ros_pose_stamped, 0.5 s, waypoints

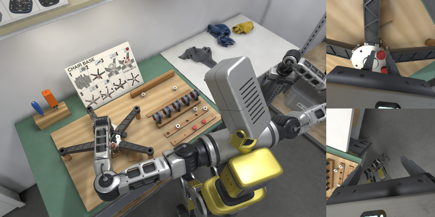R 300 -380 257, 0 0 -100, -57 -82 0, 110. L 319 502 119, 0 0 -100, -73 68 0, 32. Base. Camera -231 401 1124, 55 -18 -81, -31 -95 -1
right_pose: {position: {x: 0.3002, y: -0.3801, z: 0.2574}, orientation: {x: -0.954, y: 0.301, z: 0.001, w: 0.001}}
right_gripper: {position: 0.1100}
left_pose: {position: {x: 0.3194, y: 0.5021, z: 0.1186}, orientation: {x: -0.398, y: 0.917, z: -0.001, w: 0.001}}
left_gripper: {position: 0.0316}
base: {forward: 0.0000, left: 0.0000, turn_left: 0.000}

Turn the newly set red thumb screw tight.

right_pose: {position: {x: 0.3007, y: -0.3804, z: 0.2569}, orientation: {x: -0.955, y: 0.298, z: 0.000, w: -0.001}}
left_pose: {position: {x: 0.3181, y: 0.5022, z: 0.1182}, orientation: {x: -0.843, y: 0.537, z: -0.001, w: 0.002}}
